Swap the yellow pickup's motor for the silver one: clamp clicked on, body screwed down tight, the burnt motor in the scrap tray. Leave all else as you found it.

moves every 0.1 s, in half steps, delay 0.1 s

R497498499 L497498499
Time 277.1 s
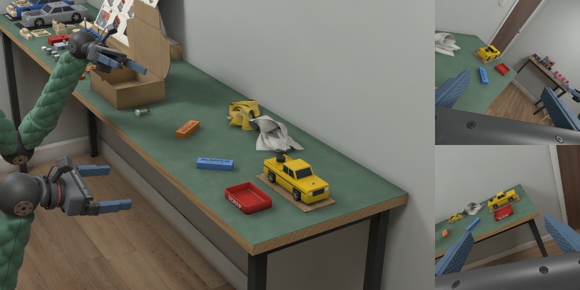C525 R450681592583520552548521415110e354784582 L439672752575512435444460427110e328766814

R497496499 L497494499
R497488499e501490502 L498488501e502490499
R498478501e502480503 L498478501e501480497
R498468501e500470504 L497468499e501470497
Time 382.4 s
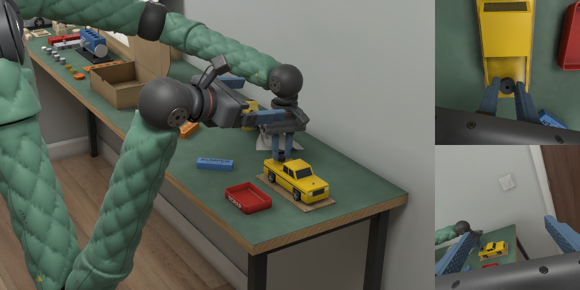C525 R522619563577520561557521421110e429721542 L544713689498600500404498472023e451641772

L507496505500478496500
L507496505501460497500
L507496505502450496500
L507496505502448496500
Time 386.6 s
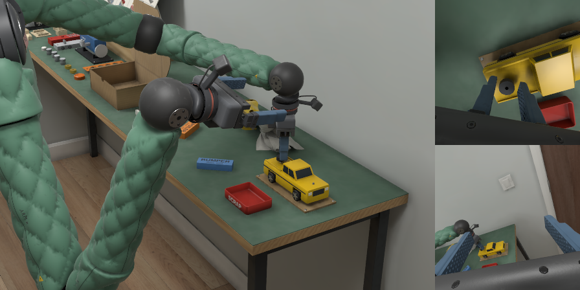C525 R523619563577520561557521421110e429721542 L546711689500600500495500400033e448650770

L497496499500524500500
L498498501500524500500
L498498501500524500500
L497498502500524500500
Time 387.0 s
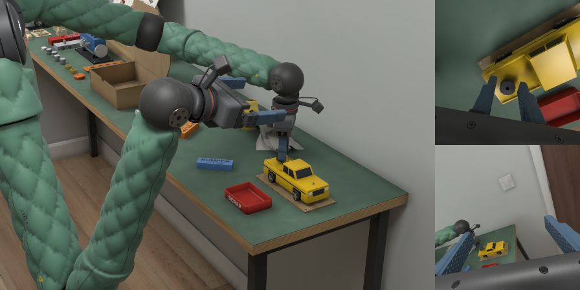C525 R523619563577520561557521421110e429721542 L546712689500600500477500403033e449649770

L497498502500524500500
L498498501500524500500
L497498499500522500500
L496498500500522500500
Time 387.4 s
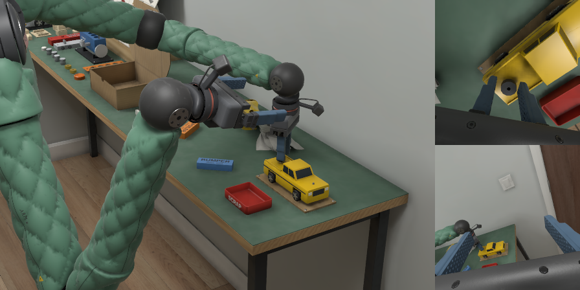C525 R523619563577520561557521421110e429721542 L546712689500600501460500408033e449647771

L497496502499524498500
L498496501499524498500
L498496501500524500500
L498498501500524500500
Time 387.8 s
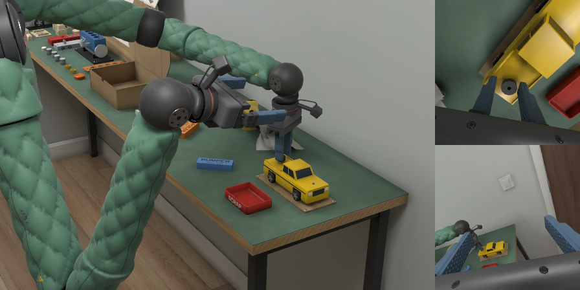C525 R523619563577520561557521421110e429721542 L545712689500600500444500417033e449646771

L498498501500524500500
L497498499500524500500
L497498499500524500500
L497498502500524500500
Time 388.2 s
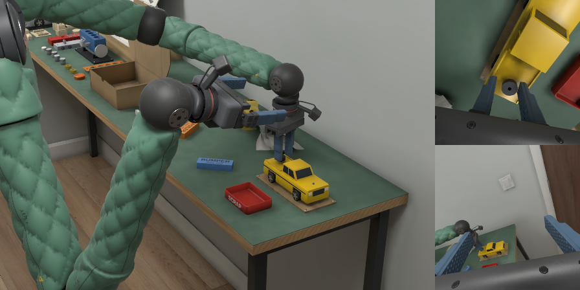C525 R523619563577520561557521421110e429721542 L546712689500600500430500428033e450644771

L497498502500522500500
L497498502500522500500
L497498502500524500500
L499498503500524500500
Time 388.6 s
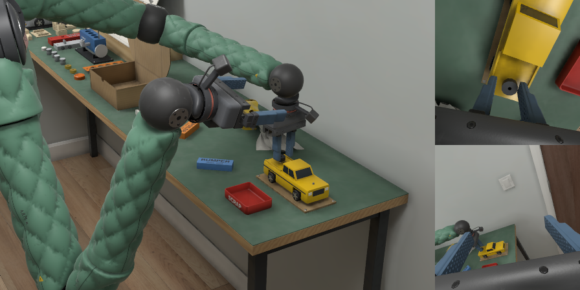C525 R523619563577520561557521421110e429721542 L545712689500600500419500441033e450643772

L499496503500524500500
L499496503500524500500
L499498503500524500500
L499498503500524500500
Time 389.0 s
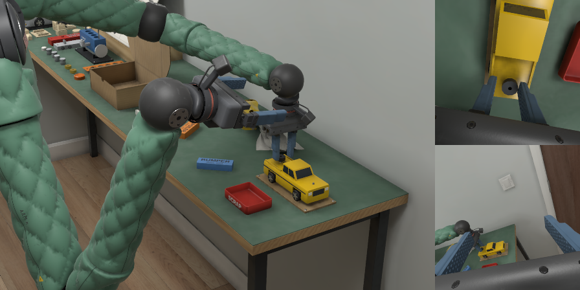C525 R523619563577520561557521421110e429721542 L545712689500600500410500457034e451642772

L498498504501524497500
L498498504501524497500
L499498503500522500500
L499498503500514500500
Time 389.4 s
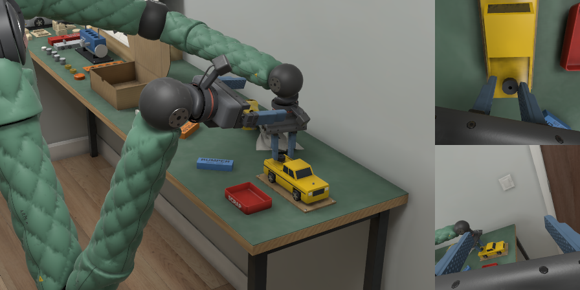C525 R523619563577520561557521421110e429721542 L545712689500600500403500474034e451640772

hold
hold
L499498503500498500478
hold
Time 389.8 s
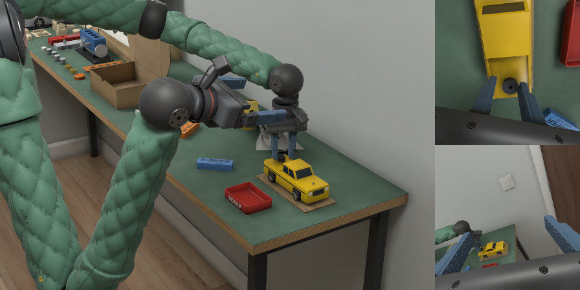C525 R523619563577520561557521421110e429721542 L545712689500600500402500478034e451640772

hold
hold
L509498504501496497500
L509498504501478497500
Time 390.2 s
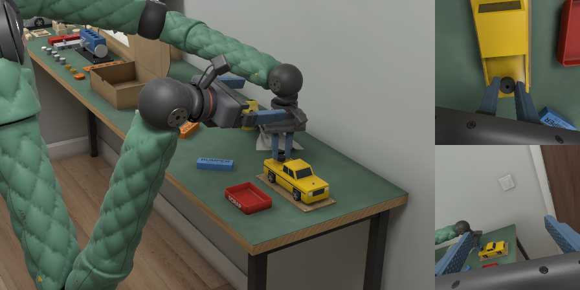C525 R522619563577520561557521421110e429721542 L544712689498600500402498478023e451640772

L509498504501460495500
L509496504501450495500
L507496505501448495500
L509496504501450495500
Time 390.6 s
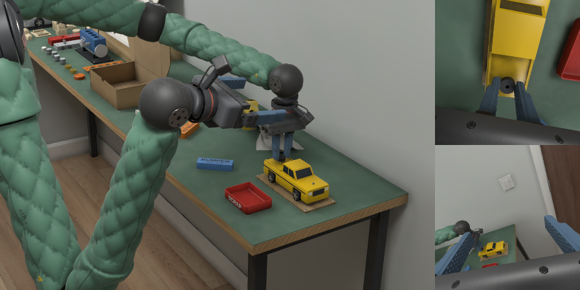C525 R523619563577520561557521421110e429721542 L544712689498600500413498452023e451642772

L509496504500448496500
L508496502501448495500
L506496503501446495500
L506496503501448495500
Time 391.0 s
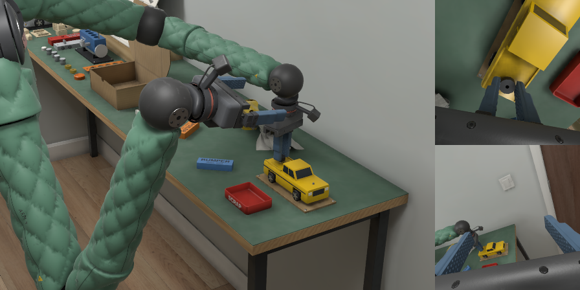C525 R523619563577520561557521421110e429721542 L544712689498600500436499423023e450645771

L506494503500448496500
L506494503500448496500
L506494503501446495500
L506494503501446495500
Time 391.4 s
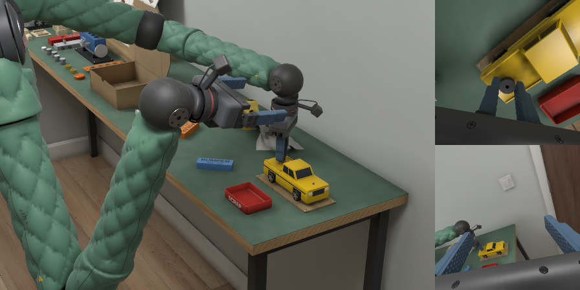C525 R523619563577520561557521421110e429721542 L544712689498600500469499405023e449648771

L506494503502448496500
L506494503501448497500
L505492501500452496500
L505490501500468496500
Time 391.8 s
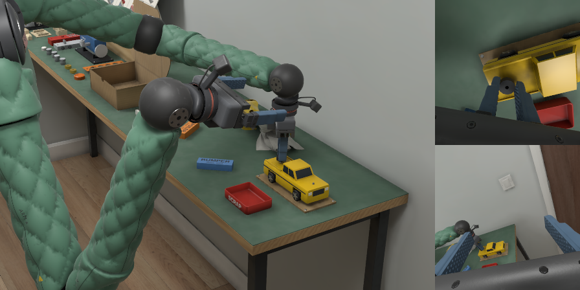C525 R523619563577520561557521421110e429721542 L545712689499600500506500400023e448651770

L503488501
L503486501
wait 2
L496496500500500500500
hold
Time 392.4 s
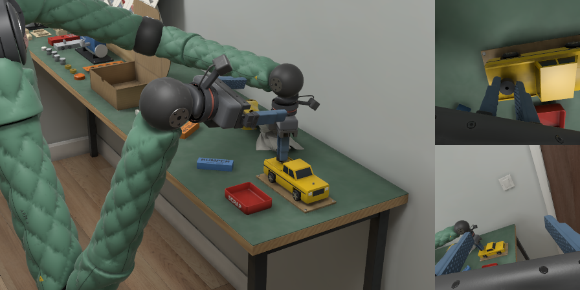C525 R523619563577520561557521421110e429721542 L545712689499600500514500401022e448652770

hold
hold
L497496502
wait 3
L500492500501504497511
L503488501501508497500
L503486501501514497500
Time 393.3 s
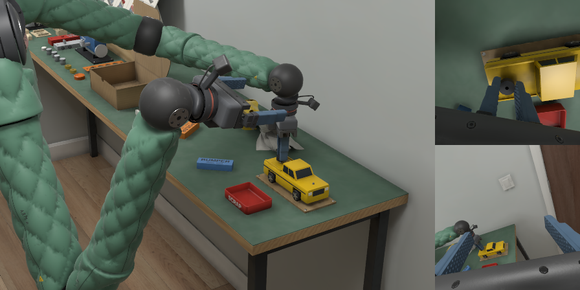C525 R523619563577520561557521421110e429721542 L545712689500600500512500401024e447652770

L500492500500522500500
L497498499500524500500
L498498501500524500500
L497498502500524500500
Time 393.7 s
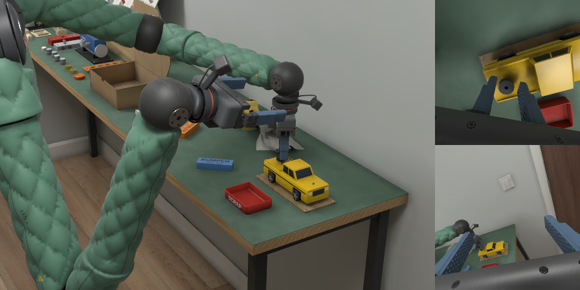C525 R523619563577520561557521421110e429721542 L546711689500600500497500400033e448650770

L497498502500524500500
L498498501500524500500
L498498501500524500500
L498496501500524500500
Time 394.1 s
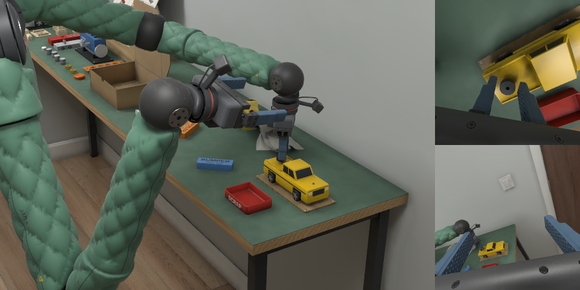C525 R523619563577520561557521421110e429721542 L546712689500600500479500402033e449648770

L497496502500522500500
L496498500500524500500
L496500500500524500500
L498498501500524500500
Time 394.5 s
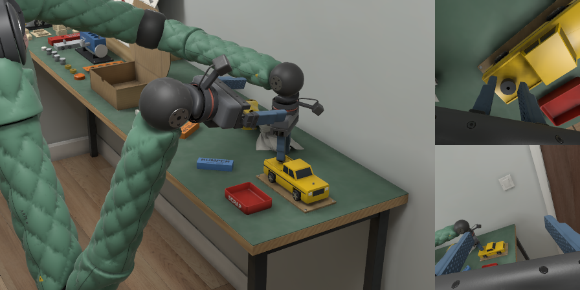C525 R523619563577520561557521421110e429721542 L545712689500600500462500408033e449647771

L498496501499524498500
L498496501499524498500
L498498501500524500500
L498498501500524500500
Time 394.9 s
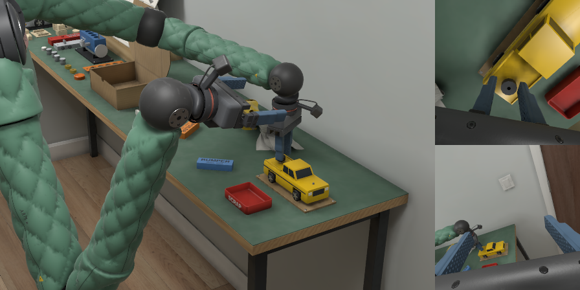C525 R523619563577520561557521421110e429721542 L545712689500600500446500416033e450646771

L497498499500524500500
L497498502500522500500
L497498502500524500500
L497498502500524500500
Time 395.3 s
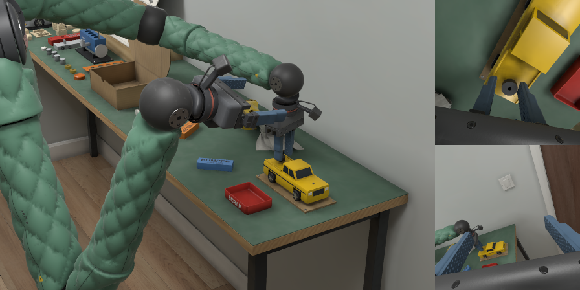C525 R523619563577520561557521421110e429721542 L546712689500600500432500427033e450644772

L498496501500522500500
L498496501500524500500
L498498501500524500500
L497498502500524500500
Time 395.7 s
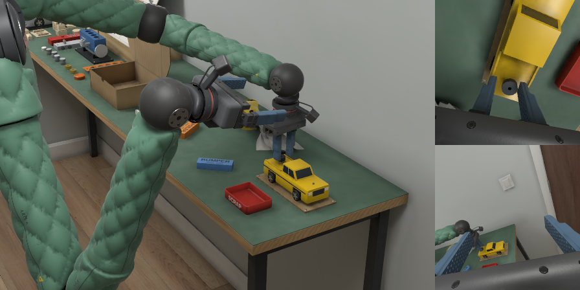C525 R523619563577520561557521421110e429721542 L545712689500600500420500440033e451643772

L498498504500524500500
L499498503500524500500
L499498503500524500500
L499498503499524498500
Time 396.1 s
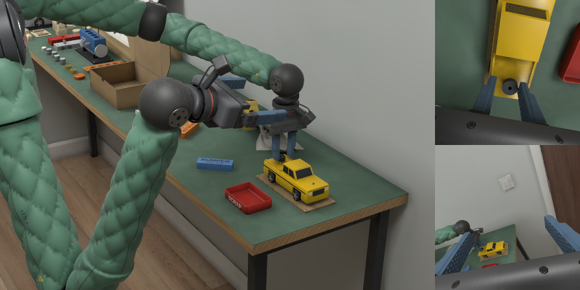C525 R523619563577520561557521421110e429721542 L545712689499600500410500456034e451641772

L499498503499522498500
L498498504502522499500
L499498503502524499500
L499498503500524500500
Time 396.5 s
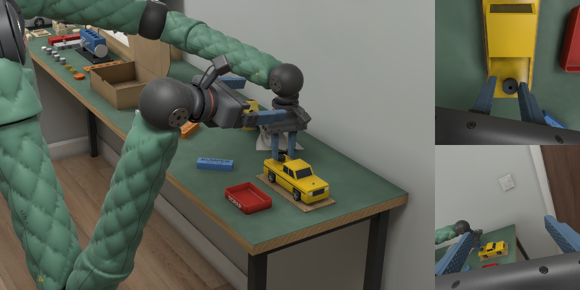C525 R523619563577520561557521421110e429721542 L545712689500600500404500472034e451640772

L499498503500522500500
L499498503501514497500
hold
hold
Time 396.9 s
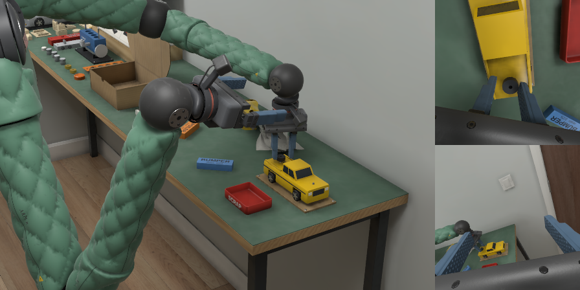C525 R523619563577520561557521421110e429721542 L545712689500600500401500485034e452639772

L499498503500500500478
hold
hold
hold
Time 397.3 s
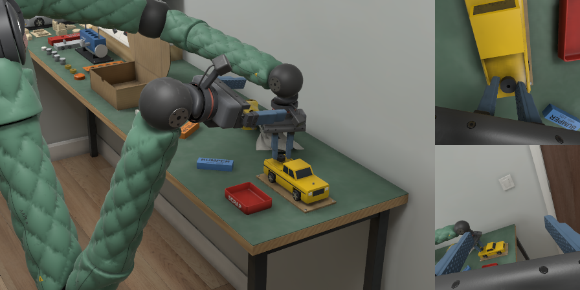C525 R523619563577520561557521421110e429721542 L544712689499600500401499485023e452639773

L510498501501496497500
L510498501501478497500
L509496499500458496500
L510496501500450496500
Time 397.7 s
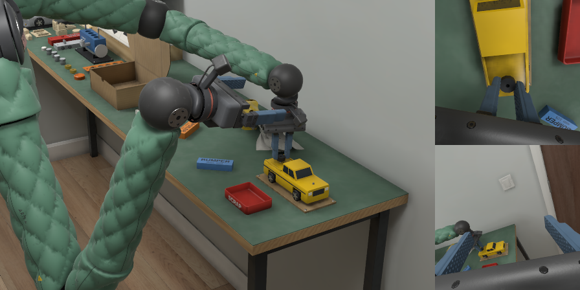C525 R523619563577520561557521421110e429721542 L544712689498600500403498476022e452640772

L510496501500448496500
L510496501500446496500
L510496501500448496500
L510496501501448495500
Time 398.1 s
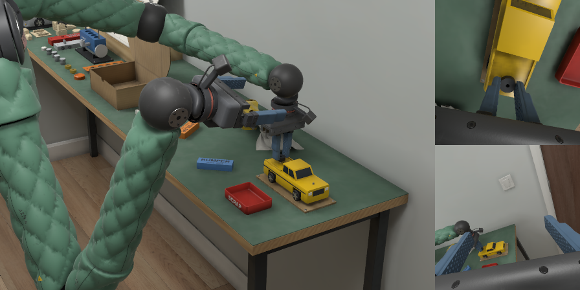C525 R523619563577520561557521421110e429721542 L544712689498600500419498442022e451642772

L510496501501448495500
L510494501499448494500
L510494501499448494500
L510494501501448495500
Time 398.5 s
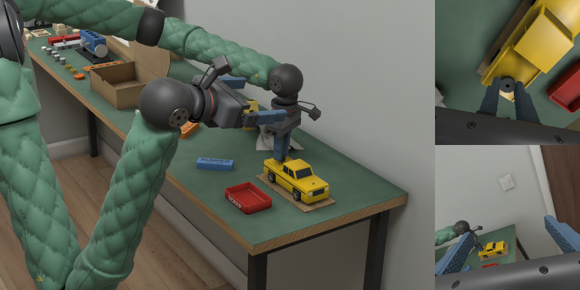C525 R523619563577520561557521421110e429721542 L544712689498600500446499416022e450645771

L510494501501448495500
L510494501500448493500
L510494501500448493500
L510494501501446495500
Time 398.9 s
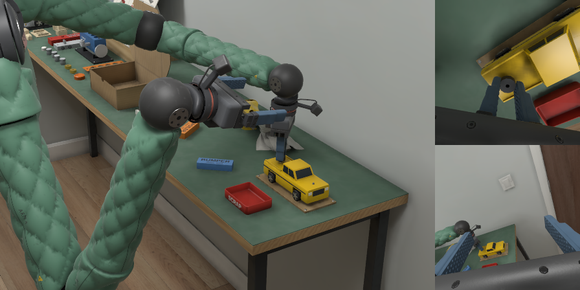C525 R523619563577520561557521421110e429721542 L544712689498600500479500402022e449648770

L508492502500450496500
L508490502499468494500
L508488502
hold
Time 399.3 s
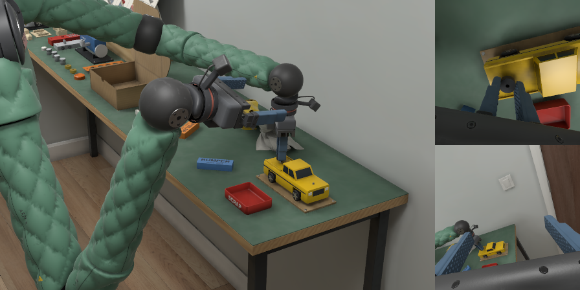C525 R523619563577520561557521421110e429721542 L544712689498600500507500400022e448651770

L508490502500498496500
hold
hold
hold
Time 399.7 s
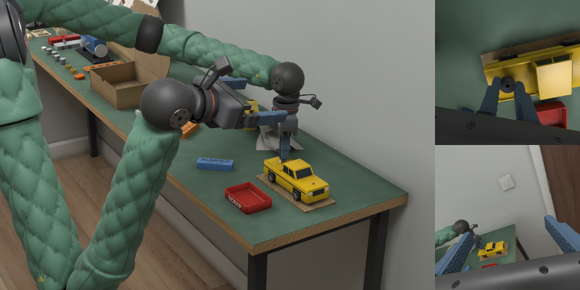C525 R523619563577520561557521421110e429721542 L546711689500600500508500400022e448650770

hold
L496496500
L496496500
hold
